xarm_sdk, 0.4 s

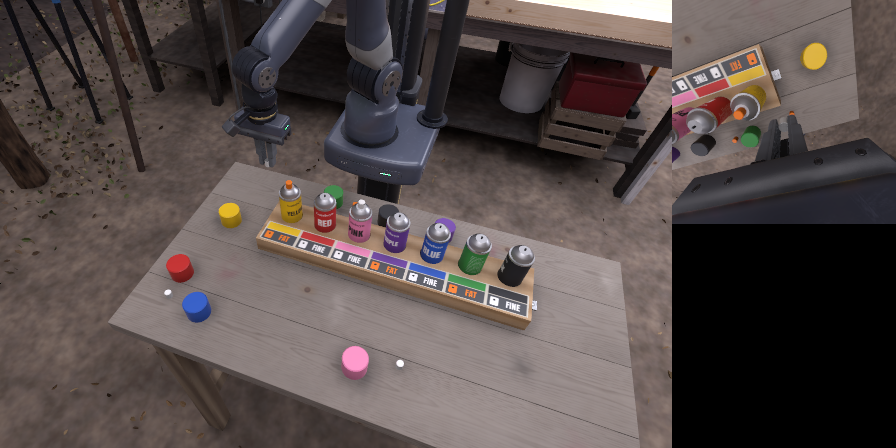R 370 -152 181, -1 -1 -100, 1 -100 1, 13. Base. Camera 1019 262 820, -62 -23 -75, -37 93 2
arm.set_servo_cartesian([369.5, -152.0, 181.4, 179.6, 0.4, 0.4])
arm.set_gripper_position(104)
base.move(0.0, 0.0, 0.0)

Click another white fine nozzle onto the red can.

arm.set_servo_cartesian([383.0, -58.7, 203.4, 180.0, 0.3, 0.4])
arm.set_gripper_position(50)
base.move(0.1, 0.1, 0.0)
